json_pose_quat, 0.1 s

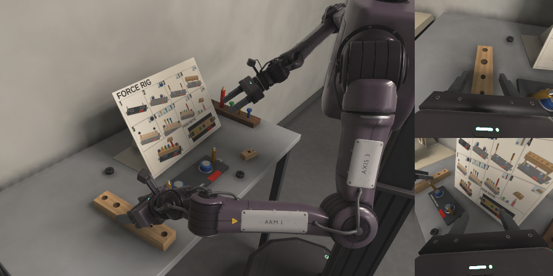R 439 -120 158, 67 47 -58, 57 -82 0, 70. L 539 379 52, 78 -16 -60, -20 -98 0, 72. Base. Camera 165 864 684, 28 -78 -55, -93 -37 5
{"right": {"position": [0.439, -0.120, 0.158], "rotation": [0.138, -0.847, -0.266, -0.440], "gripper": 0.070}, "left": {"position": [0.539, 0.379, 0.052], "rotation": [0.046, 0.890, -0.091, 0.445], "gripper": 0.072}, "base": [0.000, 0.000, 0.000]}

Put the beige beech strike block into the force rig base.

{"right": {"position": [0.439, -0.119, 0.158]}, "left": {"position": [0.540, 0.379, 0.033]}}
